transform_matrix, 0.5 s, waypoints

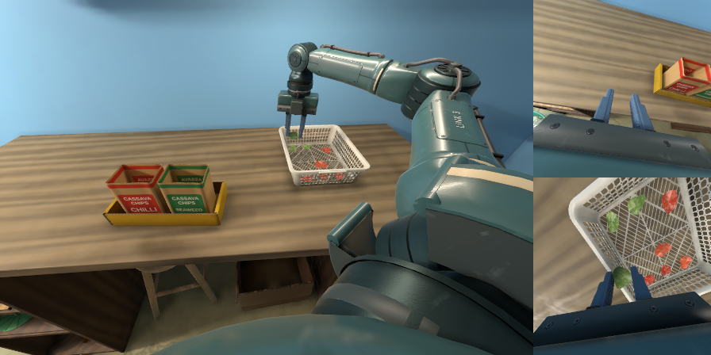R 466 -503 113, 2 1 -100, -80 -59 -2, 30. L 582 207 177, 56 -46 -69, -63 -77 0, 30. Base. Head -41 40. Camera 93 -56 411, 57 -51 -64, -66 -75 0
right matrix: 0.593 -0.805 0.015 0.466 -0.805 -0.593 0.012 -0.503 -0.001 -0.019 -1.000 0.113; gripper: 0.030
left matrix: 0.534 -0.635 0.558 0.582 -0.436 -0.773 -0.462 0.207 0.724 0.004 -0.689 0.177; gripper: 0.030
base: 0.000 0.000 0.000
head: -0.723 0.699

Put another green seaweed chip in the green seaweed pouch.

right matrix: 0.666 -0.746 0.009 0.475 -0.746 -0.666 0.010 -0.363 -0.002 -0.014 -1.000 0.149; gripper: 0.029
left matrix: 0.535 -0.634 0.558 0.582 -0.435 -0.773 -0.461 0.208 0.724 0.004 -0.690 0.177
head: -0.722 0.699
